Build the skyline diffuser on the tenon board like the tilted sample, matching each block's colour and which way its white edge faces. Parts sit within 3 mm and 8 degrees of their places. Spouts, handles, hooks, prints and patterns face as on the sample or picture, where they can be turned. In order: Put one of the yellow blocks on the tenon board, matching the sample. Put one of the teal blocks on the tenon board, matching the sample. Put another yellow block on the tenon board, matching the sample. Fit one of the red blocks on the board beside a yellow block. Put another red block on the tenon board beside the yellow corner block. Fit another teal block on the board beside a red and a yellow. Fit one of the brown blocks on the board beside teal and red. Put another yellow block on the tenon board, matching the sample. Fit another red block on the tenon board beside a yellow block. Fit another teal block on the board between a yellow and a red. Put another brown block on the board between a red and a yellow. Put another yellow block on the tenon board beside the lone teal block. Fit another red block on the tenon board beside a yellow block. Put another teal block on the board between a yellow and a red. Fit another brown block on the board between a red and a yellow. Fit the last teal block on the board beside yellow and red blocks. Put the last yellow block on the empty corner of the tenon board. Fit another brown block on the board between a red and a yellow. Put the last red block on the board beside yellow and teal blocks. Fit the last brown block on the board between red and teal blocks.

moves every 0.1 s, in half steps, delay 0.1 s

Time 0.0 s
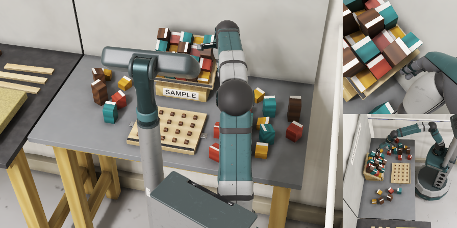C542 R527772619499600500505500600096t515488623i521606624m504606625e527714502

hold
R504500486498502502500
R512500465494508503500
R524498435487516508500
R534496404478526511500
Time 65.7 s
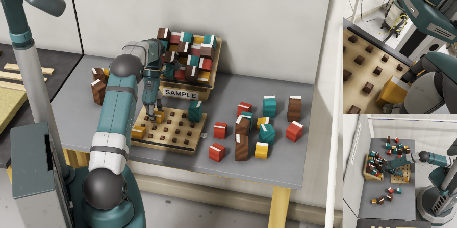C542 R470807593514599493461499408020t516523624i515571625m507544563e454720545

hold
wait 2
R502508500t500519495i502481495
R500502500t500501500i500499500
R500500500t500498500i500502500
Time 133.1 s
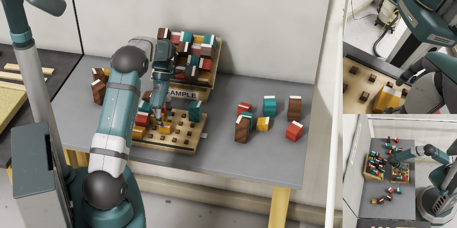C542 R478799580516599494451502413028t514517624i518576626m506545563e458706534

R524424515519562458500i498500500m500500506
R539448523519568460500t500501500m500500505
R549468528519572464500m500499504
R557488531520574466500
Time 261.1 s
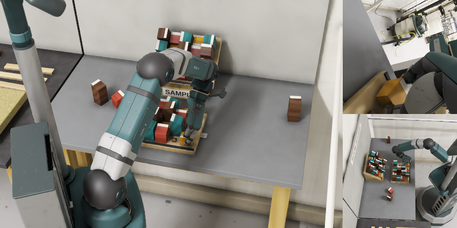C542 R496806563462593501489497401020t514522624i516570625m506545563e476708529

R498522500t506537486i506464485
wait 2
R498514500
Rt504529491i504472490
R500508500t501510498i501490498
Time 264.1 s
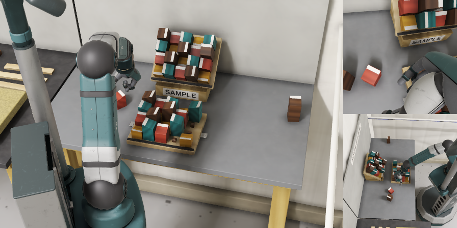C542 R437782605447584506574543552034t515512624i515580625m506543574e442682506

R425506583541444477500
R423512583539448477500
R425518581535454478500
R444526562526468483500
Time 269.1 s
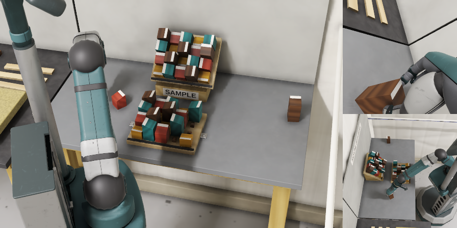C542 R417788627519598504461504592022t515521624i516571625m507544564e433692522

R562466459468570528500
R564478456470572527500
R564484456471574525500
R562486455471576523500
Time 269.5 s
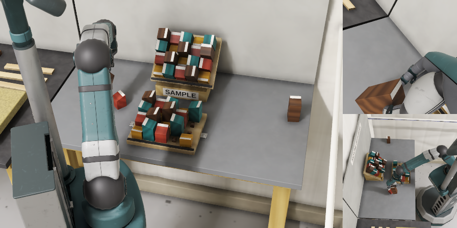C542 R427778619493597479506522597022t515521624i516571625m507545563e438689518

R560488455471576519500
R560490455470578516500
R558490453470578514500
R556488455470578510500
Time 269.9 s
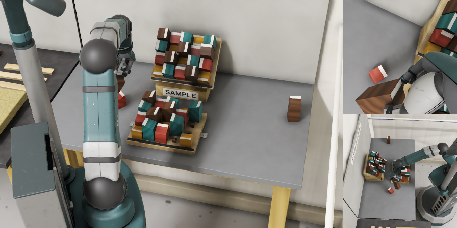C542 R440774608461588472554547570022t515521624i516571625m507545563e442687516

R554488452471578508500
R554488452471578506500
R553488450471578502500
R551488450470578500500
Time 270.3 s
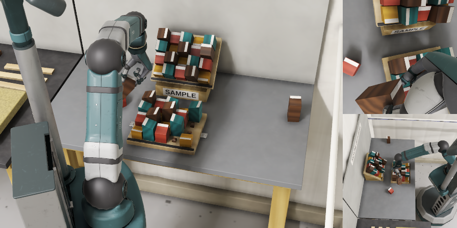C542 R450771599442580483577561520022t515521624i516571625m507545563e446686514

R549488450468578498500
R546486451468576496500
R546486451467576492500
R547486449465576490500
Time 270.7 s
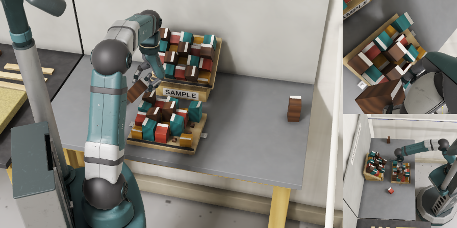C542 R461768589438579501573558463022t515521624i516571625m507545563e450686512

R547484449463574487500
R547484449464574485500
R549486450464572483500t503516497i501485497
R549492448462570481500
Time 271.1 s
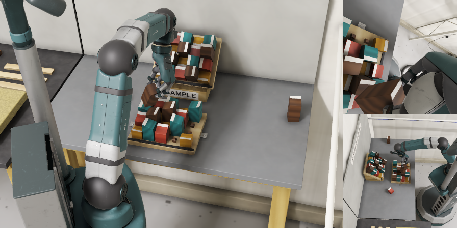C542 R471765580447584511548540422022t515521624i516571625m507545563e454686512

R551510450460566481500
R546528453462562481500
R530540469470546484500
R512538487479528487500
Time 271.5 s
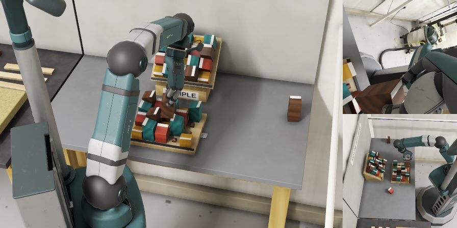C542 R484767568467594508502509400022t517521624i515571625m507545563e460689514

R500524498489512495500
Rt500515496
hold
R498500500
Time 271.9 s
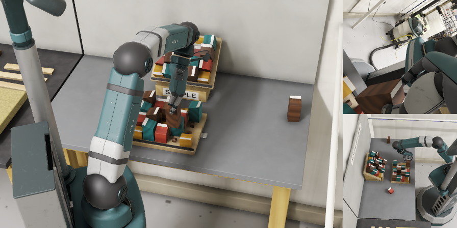C542 R485772566473596502489499401022t517521624i515571625m507545563e462692518

hold
R500500500
R500504500
R502512500500498504500
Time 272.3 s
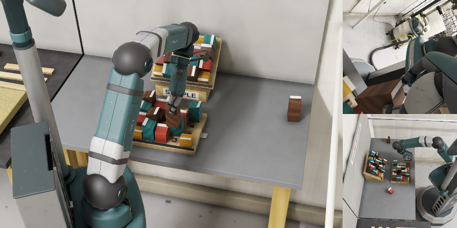C542 R485772566473596502489499401022t516521624i515571625m507545563e462692518

R502520500497496506500
R500524500
R500532500
R498544500
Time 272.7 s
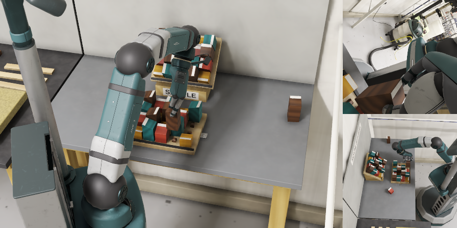C542 R485776566470596500491498400022t516521624i515571625m507545563e463694520

R500552500
R500554502
R502546502
R500532502
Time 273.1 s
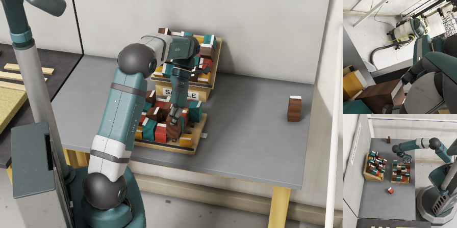C542 R485786566470596500491497400022t516521624i515571625m507545563e465697523

R500520500
R500512498
R500508498t499515497
R500506500
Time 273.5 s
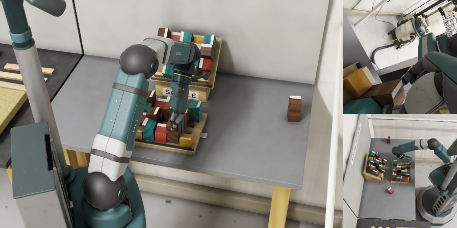C542 R485791566470596500491498400022t515521624i515571625m507545563e466698524

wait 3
Rt501508499i501492499
R500502500t501500500i500499500
Rt500498500i500502500
R500496500t500496500i500504500
R500470500t500494500i500507500m500499503
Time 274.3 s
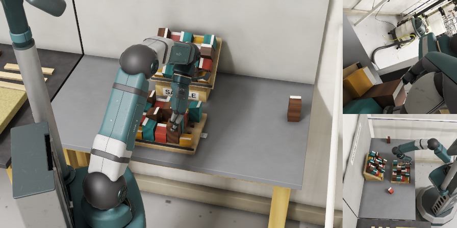C542 R485792566471596500491498400024t514519624i514573626m507545563e466699525

R498448498500502498500t501494500i501506500m500499507
R492456485499510490500t501498501i501503500m500498507
R484482470498518482500m500499507
R478502463499522478500t501501500m500500505
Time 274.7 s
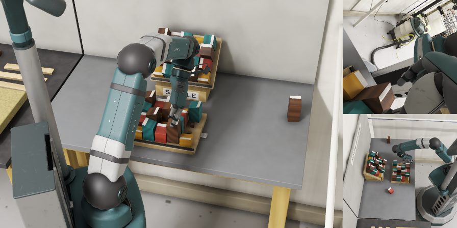C542 R485785565474596501488498401032t514514624i515579626m507543569e464695521

R478510465501520480500
R487514478500512488500
R495518491m500500501
R502518500
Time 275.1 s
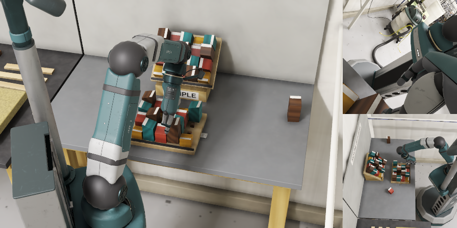C542 R482786559487599504475500403031t515515624i515579626m507543573e460689515

R502518502
R502522500500500500500
R502524502
R502526502t504502501
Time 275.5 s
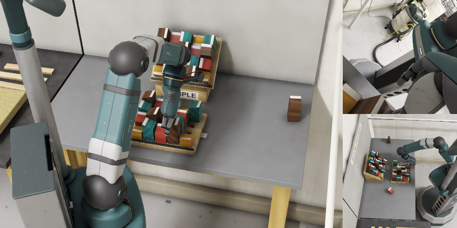C542 R482788559488599504475501403032t513514624i515579626m507543574e460690516

R502526502
R502524502t509502502
R500520502t512502502
R498504502t516503502
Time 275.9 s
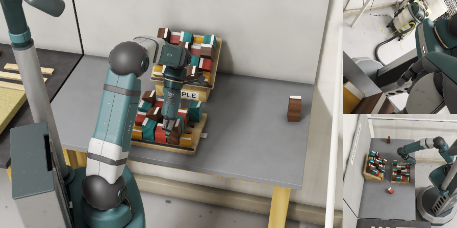C542 R482790559488599506475503403032t505513623i515579626m507543574e461690516

R498490500t518504502
R498490500t519505501
R500496498t514504500
hold
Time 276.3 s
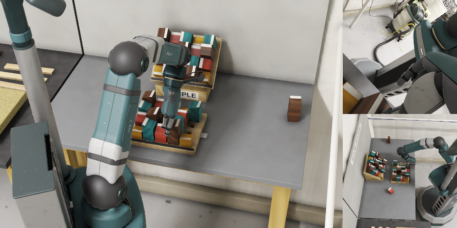C542 R482789559487599505475502403032t515514625i515579626m507543574e460690516

Rt507503499
R502500500t505503499
R502484500502496502500t504503499
R498466502507488507500t502502499
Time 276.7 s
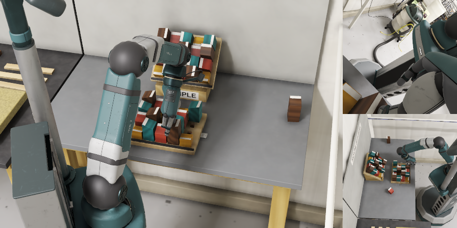C542 R482788559487599504475501403029t522517625i515579626m507543574e460690516

R485456510519470512500t495499500
R469460522530450518500t492497500
R458474533536436521500
R455490535536430521500t496498500
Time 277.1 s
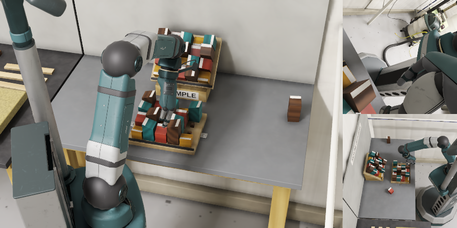C542 R477780563475596515500516401029t518516624i515579626m507543574e456686510

R457502537536428519500
R459508535534428516500
R463510536532428514500
R467510538533426512500
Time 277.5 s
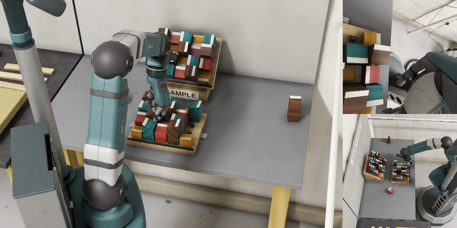C542 R468780570456588520540539417031t516515624i515579626m507543574e451683506

R468508542531424510500
R468506542531424508500
R470506543530424504500
R472506543530424502500
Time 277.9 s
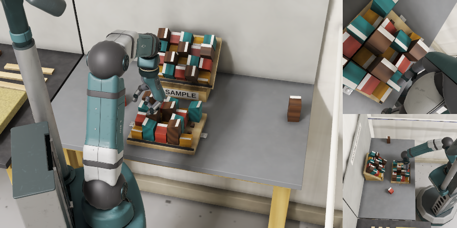C542 R459782579440580507573559465031t515515624i515579626m507543574e449682505

R472506545529424498500
R472504547527424495500
R470504547527424493500
R470504547528424489500
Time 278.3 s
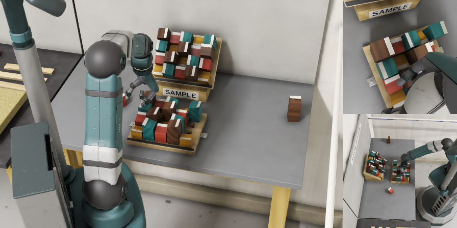C542 R453783588442581489578559521031t515515624i515579626m507543574e447682506

R470502547526424487500
R468502548526424483500
R468502548527424481500
R466502546525426479500
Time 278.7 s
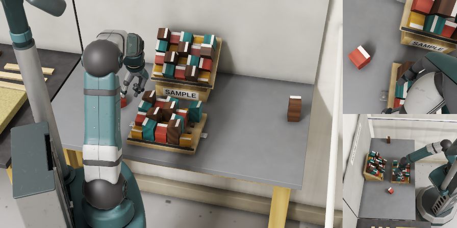C542 R447784598460589478557543570031t515515624i515579626m507543574e445683509

R466502546525426475500
R466504546526426473500
R466504546526428471500
R464508546526430469500
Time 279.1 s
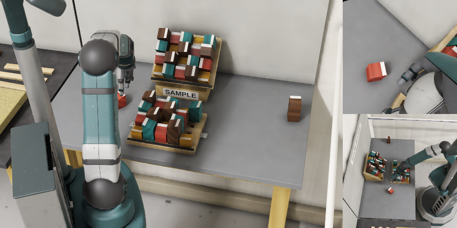C542 R442784607490598480517521596031t515515624i515579626m507543574e442685511

R462514546526432467500
R464522546527434463500
R467538540527436461500
R470550532527442461500
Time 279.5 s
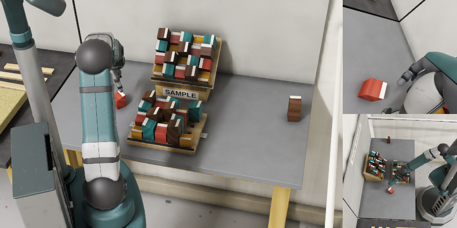C542 R436788618520598502472504596031t515515624i515579626m507543574e439687515

R479550520522456469500
R489538507515472480500
R494522501507486489500
hold
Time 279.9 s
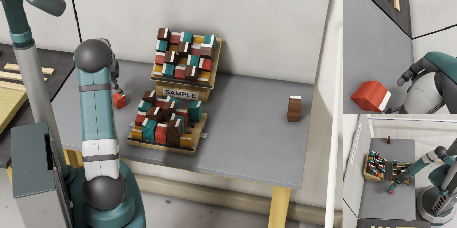C542 R433797622535591522446500584031t515515624i515579626m507543574e437690521

hold
hold
R500512496502500500500
R500526496
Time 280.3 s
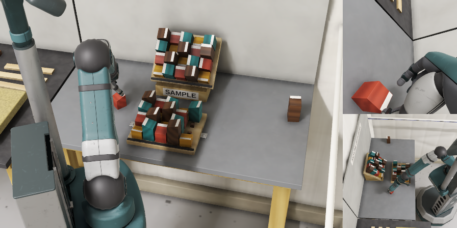C542 R433797623536590523445500584031t515515624i515579626m507543574e437691521

R500538498
R502540500
R500534500
R500520500t500505500i500495500
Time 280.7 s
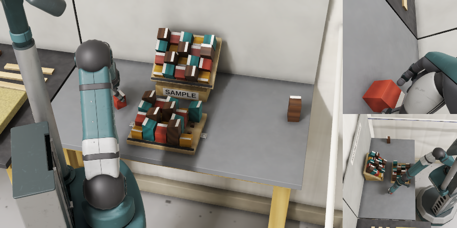C542 R433804622536590524445500584031t515515624i515579626m507543574e437693525

R500510500
Ri500494500
R500500500t500504500i500494500
Rt500504500i500494500
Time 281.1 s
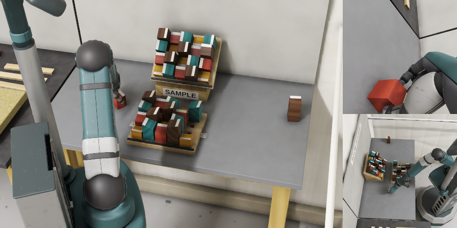C542 R433807622536590524445500584024t516519624i515574626m507543574e436695526

Rt499500500i500498500
Rt500503500i501496499m500500498
Rm500500497
Rt500506499i500494499m500500497
R502498500495508507500i500495499m500500497
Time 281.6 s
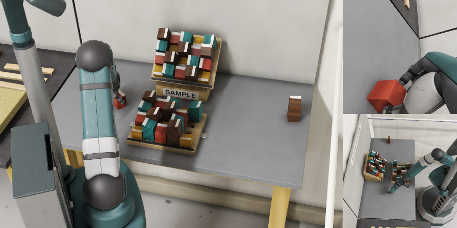C542 R433807622536590524445500584023t515519625i516571626m507543572e436695526

R502498502492518515500
R503498504489526521500m500501498
R504500502487530525500
R504498502489534527500
